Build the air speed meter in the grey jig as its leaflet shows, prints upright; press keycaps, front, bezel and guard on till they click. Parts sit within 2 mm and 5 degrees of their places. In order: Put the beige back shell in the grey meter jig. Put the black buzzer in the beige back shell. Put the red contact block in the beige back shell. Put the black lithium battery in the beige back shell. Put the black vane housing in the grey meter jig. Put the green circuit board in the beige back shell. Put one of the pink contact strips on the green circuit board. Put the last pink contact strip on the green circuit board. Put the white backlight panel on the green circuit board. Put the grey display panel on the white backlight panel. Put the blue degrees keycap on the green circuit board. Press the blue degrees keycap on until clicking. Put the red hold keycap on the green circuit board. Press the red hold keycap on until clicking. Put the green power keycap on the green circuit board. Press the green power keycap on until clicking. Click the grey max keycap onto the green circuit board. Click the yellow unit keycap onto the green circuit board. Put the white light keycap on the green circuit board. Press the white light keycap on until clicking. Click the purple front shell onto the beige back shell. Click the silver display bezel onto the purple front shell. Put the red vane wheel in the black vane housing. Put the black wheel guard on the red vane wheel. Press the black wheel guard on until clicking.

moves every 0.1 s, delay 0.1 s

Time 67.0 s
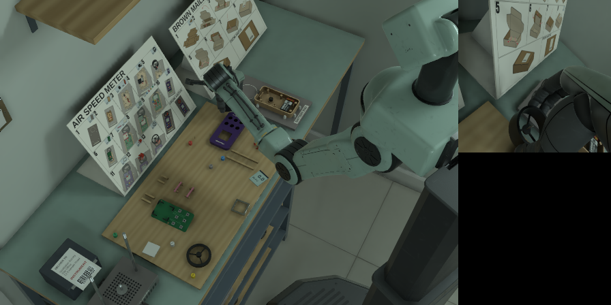C554 R499860568500600499529501596058t520516649i531593650m508594650r487551567e545814469

R536500544501494500500
R528504536501495501500
R520508525501497501500
R510509513501498500500
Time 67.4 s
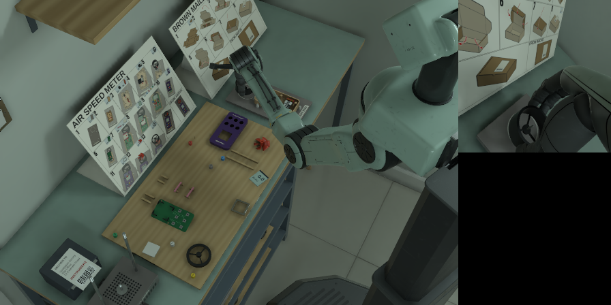C554 R512860584500600499522501598058t520516649i531593650m508594650r487551567e551810478

R502508503
R499506499
hold
hold
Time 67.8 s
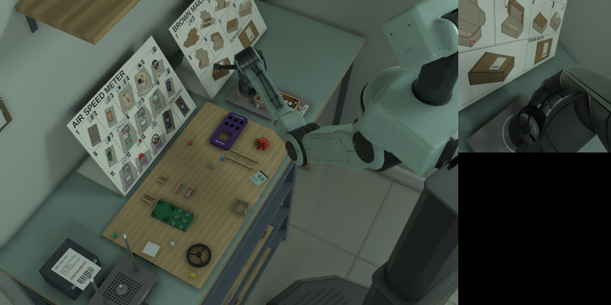C554 R515864587500600500520500598058t520516649i531593650m508594650r487551567e552810480

hold
R499502500501498498500t502514498i498494499m500493498r500501500
R498504501501495496500
R499505500
R500504500500499499500
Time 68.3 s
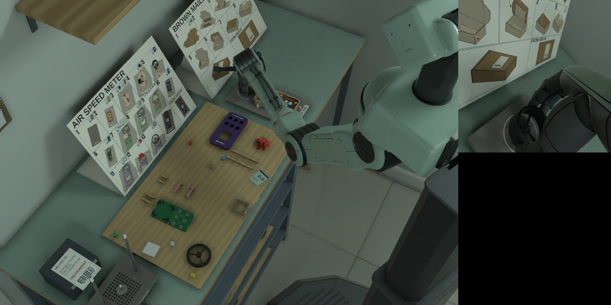C554 R514865587503600501516499599058t521516649i531593650m508593650r487551567e552810480

R501504500t500513499
R500504500
R500504500
R500503500
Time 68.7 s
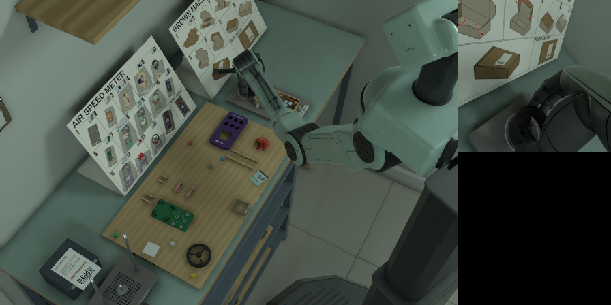C554 R514866588504600501515499599058t521516649i530593650m508593649r487552567e552809480

R501502500t499514498
hold
R501502500
R500502501
